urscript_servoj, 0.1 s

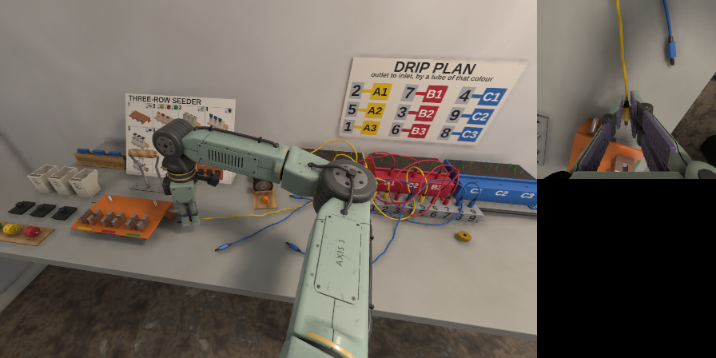R joints 17 96 -83 100 99 -92 -27, 648 298 63, -2 6 -100, -93 -36 0, 11. Torso joints 607. Base. Head 9 38. Camera 241 14 549, 78 12 -62, 16 -99 0
servoj([0.2914, 1.6724, -1.4463, 1.7380, 1.7209, -1.6141, -0.4748])
rq_move(231)
set_torso([0.607])
set_base([0.000, 0.000, 0.0000])
set_head([0.1585, 0.6645])

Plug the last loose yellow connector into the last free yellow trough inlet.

servoj([0.2823, 1.6911, -1.4220, 1.7038, 1.7395, -1.6440, -0.4981])
rq_move(254)
